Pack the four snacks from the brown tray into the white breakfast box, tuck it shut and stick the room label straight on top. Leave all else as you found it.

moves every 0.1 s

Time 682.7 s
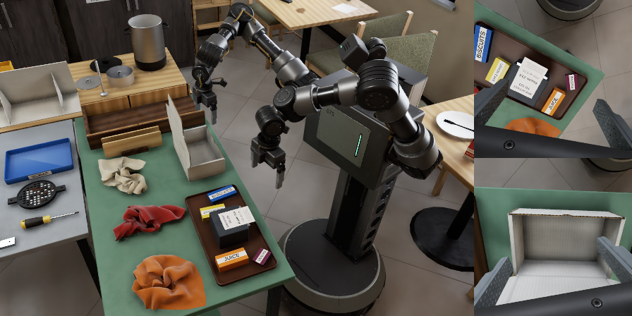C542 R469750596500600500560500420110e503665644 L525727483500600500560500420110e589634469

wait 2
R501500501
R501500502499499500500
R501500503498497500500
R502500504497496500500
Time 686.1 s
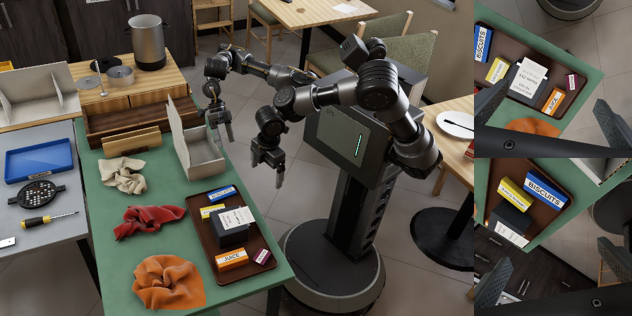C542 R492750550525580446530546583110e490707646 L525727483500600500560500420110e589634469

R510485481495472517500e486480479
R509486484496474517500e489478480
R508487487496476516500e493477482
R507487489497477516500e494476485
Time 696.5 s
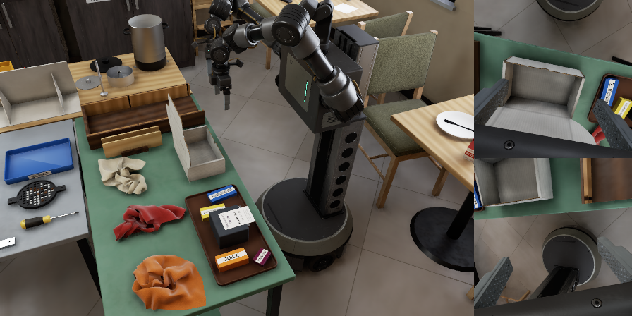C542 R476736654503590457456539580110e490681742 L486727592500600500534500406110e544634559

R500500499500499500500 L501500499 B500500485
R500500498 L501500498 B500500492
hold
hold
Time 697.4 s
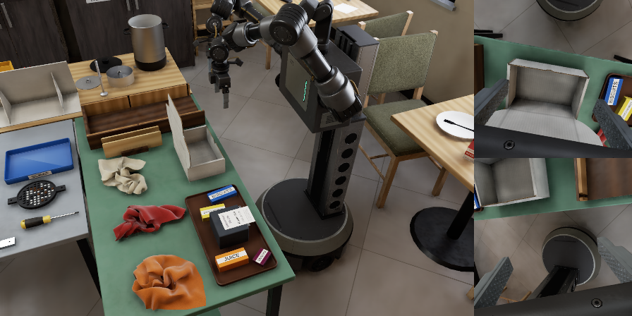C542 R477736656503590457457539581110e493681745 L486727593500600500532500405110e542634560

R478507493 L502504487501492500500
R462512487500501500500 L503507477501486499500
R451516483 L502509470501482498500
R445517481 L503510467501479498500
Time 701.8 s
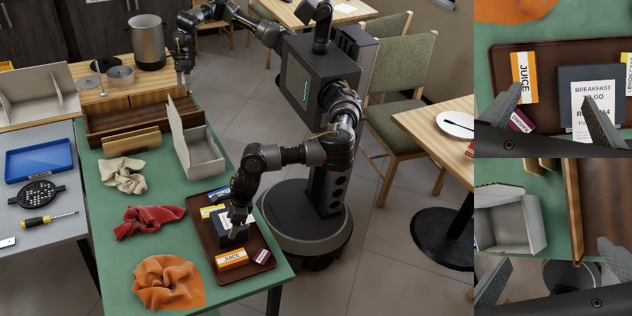C542 R441748645502590457459540582110e477683724 L496767462476597497489500599077e572688470

L503509467500480502497
L503508472500483502500
L503506478500487502500
L502503489
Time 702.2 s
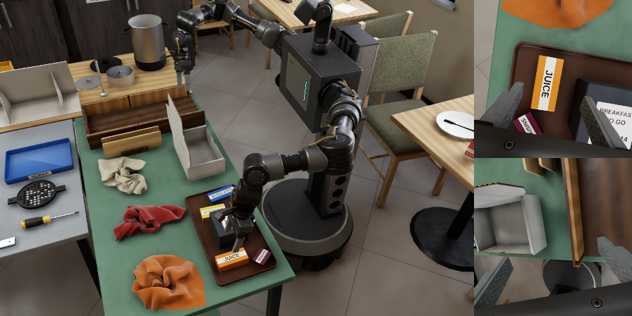C542 R441748645502590457459539582110e477683724 L497770451476597492466500594074e573691469

L501501496499497500500
hold
hold
L500500500
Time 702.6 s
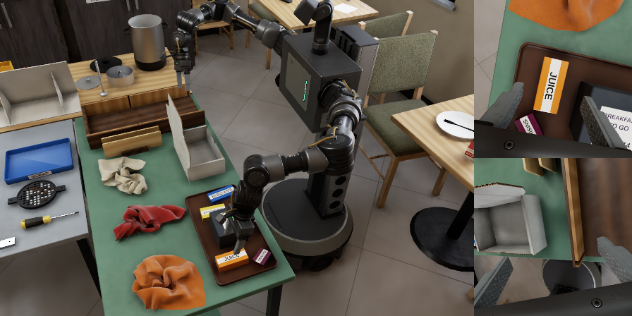C542 R441748645502590457459540582110e477683724 L497771450476597490464500593074e573691469

L500506500500500500494e498498501
L499516500e497504500
L499530500500500500494
L499545500
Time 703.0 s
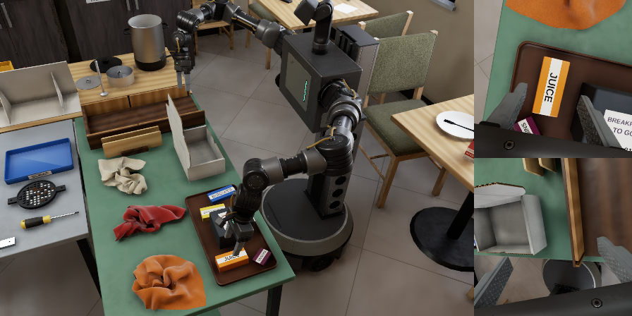C542 R441748645502590457459540582110e477683724 L497776450476597490464500593066e572693469

L500549499
L500543500
L500531500
L500520501
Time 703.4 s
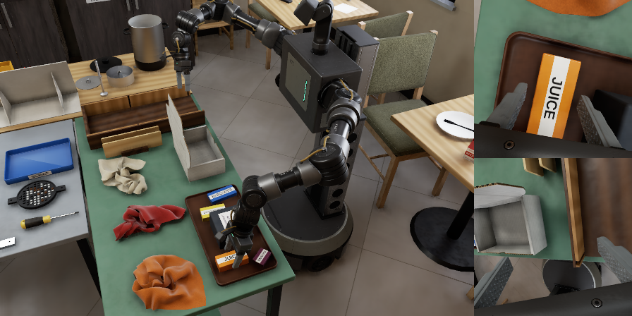C542 R441748645502590457459539582110e477683724 L497792450476597490464500593066e569701469

L501511501
hold
L501501500
hold
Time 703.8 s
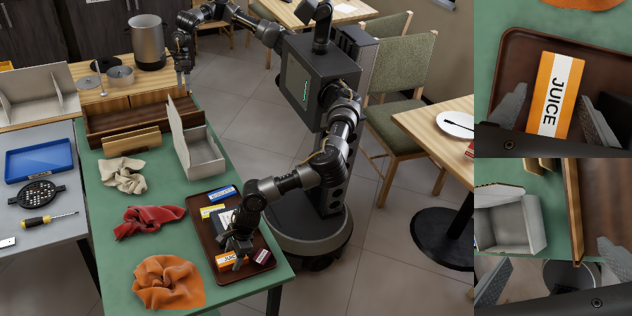C542 R441748645502590457459540582110e477683724 L497795450476597490464500593066e569703469

L500500500500500500474
hold
hold
hold
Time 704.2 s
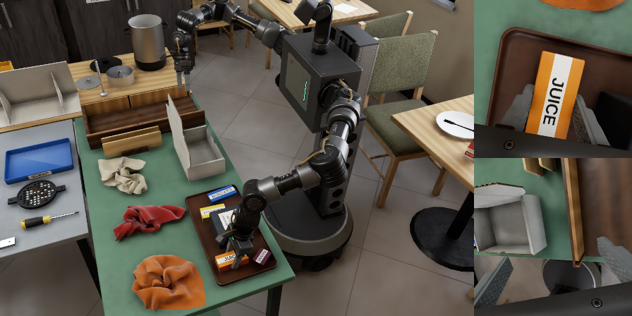C542 R441748645502590457459540582110e477683724 L497795450476597490464500593047e569703469

hold
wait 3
L500488500
L500475500
L499457501
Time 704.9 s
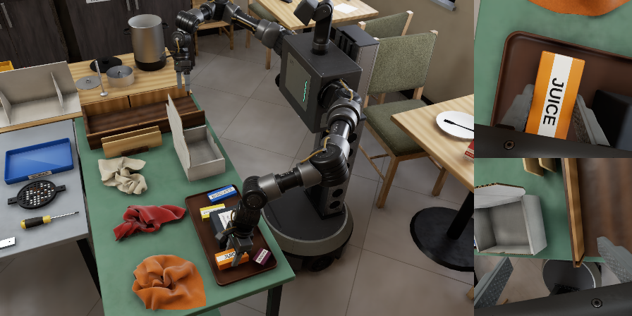C542 R441748645502590457459539582110e477683724 L497790450476597490464500593047e570701469

L499447505e507471502
L497447518
L493456532
L490474547
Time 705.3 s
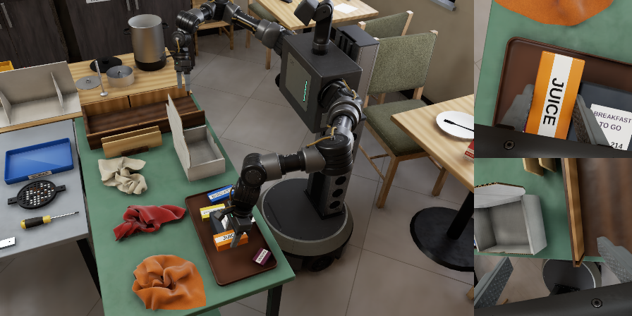C542 R441748645502590457459540582110e477683724 L496772458476597490464500593047e572691469

L488488555
L487498560
L487500562e478492510
L487499562
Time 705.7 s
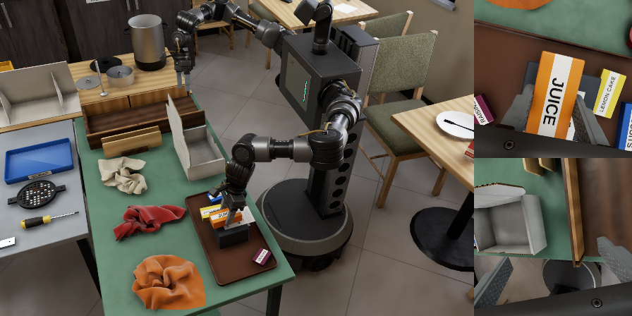C542 R441748645502590457459539582110e477683724 L491771480476597490463501593047e566688472

L487498561
L487499561
L488500561501500500500
L487500561e464492523
